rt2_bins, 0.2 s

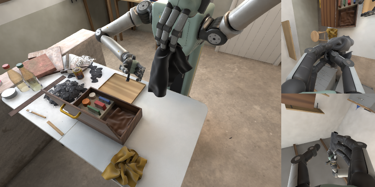R 504 25 271, 62 72 32, -60 70 -39, 42, tips 0 -31 145, 23 29 147, 0 29 147, -23 29 147. L 544 216 504, 53 -10 -84, -85 -7 -53, 0, tips 0 5 145, 23 2 145, 0 -11 148, -23 4 144. Base. Camera 885 418 729, -49 -46 -74, -64 77 -4

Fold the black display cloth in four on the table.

0 132 149 127 140 117 120 169 128 128 128 128 128 128 128 128 128 128 128 128 130 127 132 128 127 130 255 128 128 128 128 128 128 128 128 128 128 128 128 128 128 128
